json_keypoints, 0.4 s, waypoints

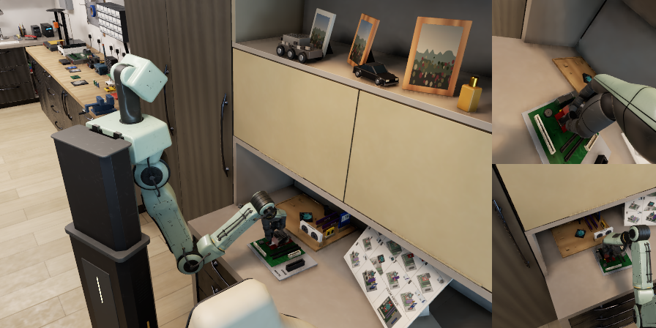R 489 -222 88, 0 0 -100, 100 7 0, 7, tips 17 37 149, 24 72 150, 8 54 84, -13 51 75. Base. Camera -702 -895 1148, 73 49 -47, 56 -83 1
{"arm": {"points": [489.1, -222.0, 208.3, 475.3, -222.9, 88.3, 502.4, -221.0, 88.3], "thumb": [16.8, 36.7, 148.9], "index": [23.8, 71.7, 149.7], "middle": [8.4, 54.1, 84.1], "ring": [-13.3, 50.8, 75.3]}, "base": [0.0, 0.0, 0.000]}

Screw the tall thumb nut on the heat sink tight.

{"arm": {"points": [488.6, -221.2, 208.8, 471.1, -222.3, 88.9, 505.2, -219.9, 88.8], "thumb": [17.8, 32.0, 148.9], "index": [21.5, 77.2, 149.8], "middle": [8.4, 54.1, 83.3], "ring": [-13.3, 50.7, 75.4]}}
